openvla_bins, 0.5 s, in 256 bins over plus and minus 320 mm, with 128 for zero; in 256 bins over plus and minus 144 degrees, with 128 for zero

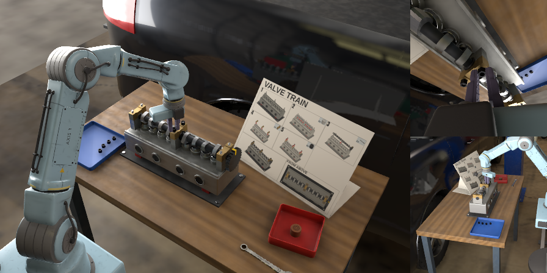R -96 -33 1342, 0 77 64, -91 27 -32, 12. Base. Camera 1030, 0 -77 -64

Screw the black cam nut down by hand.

127 130 126 128 168 161 0 128 128 128
